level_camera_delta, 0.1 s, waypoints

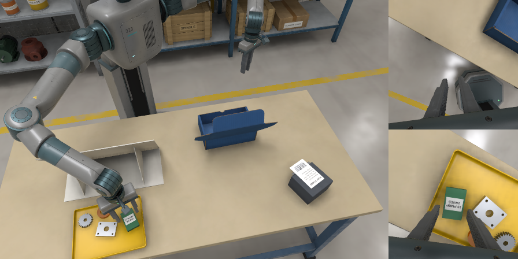R -300 1030 416, 0 100 0, -87 0 -50, 65. L 227 918 1128, -7 99 -8, -67 -10 -73, 25. Base. Camera 1068, -3 78 63, 100 4 0

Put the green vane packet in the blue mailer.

R500517500501501500500 L499500500500500500500 B500500500
